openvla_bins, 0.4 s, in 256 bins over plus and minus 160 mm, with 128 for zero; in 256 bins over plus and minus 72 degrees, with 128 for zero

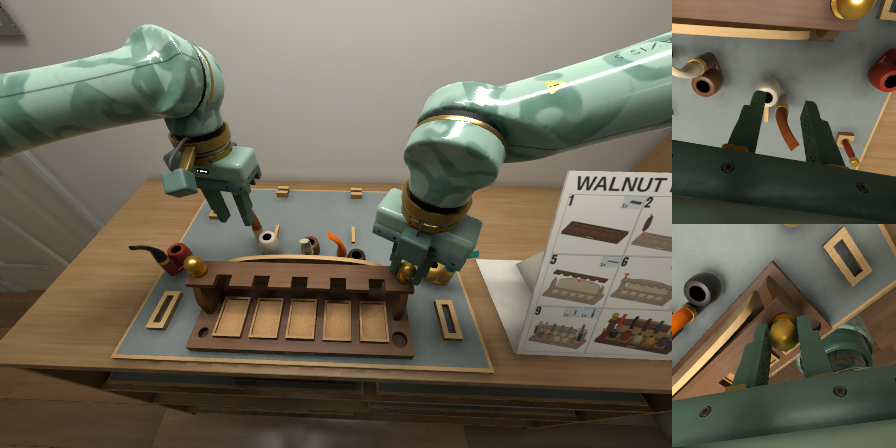R 106 69 369, 0 68 73, 84 39 -37, 25. L -170 -14 417, 0 68 73, -98 -14 13, 34. Base. Camera 454, 0 -68 -73

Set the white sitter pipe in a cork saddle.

129 128 129 128 181 184 1 133 130 143 128 108 106 79 128 128 128
